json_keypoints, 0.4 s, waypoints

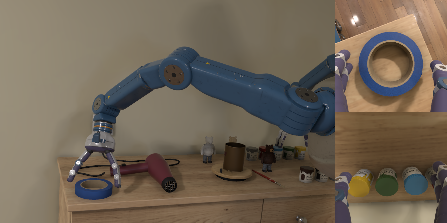R 659 -225 82, 0 0 -100, 0 100 0, 126, tips 0 -75 146, 12 74 147, -12 74 147. L 433 665 40, -40 18 -90, 42 91 0, 126, tips 0 74 146, 12 -73 147, -12 -73 147. Camera -707 858 467, 93 -33 -17, -33 -94 8
{"right": {"points": [659.0, -224.5, 201.8, 658.6, -297.6, 81.8, 658.6, -151.5, 81.7], "thumb": [0.0, -74.9, 145.6], "index": [11.5, 73.6, 146.7], "middle": [-11.5, 73.6, 146.7]}, "left": {"points": [480.4, 642.7, 147.7, 463.4, 731.1, 39.8, 402.5, 598.3, 39.5], "thumb": [0.0, 74.2, 146.2], "index": [11.5, -73.1, 146.9], "middle": [-11.5, -72.7, 147.0]}}

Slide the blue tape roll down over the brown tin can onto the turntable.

{"right": {"points": [659.1, -224.8, 201.6, 658.9, -297.9, 81.6, 658.9, -151.8, 81.6]}, "left": {"points": [484.0, 641.1, 137.1, 464.9, 724.9, 29.2, 407.4, 601.4, 29.4], "thumb": [0.0, 65.4, 145.3], "index": [11.5, -64.2, 146.1], "middle": [-11.5, -63.8, 146.1]}}
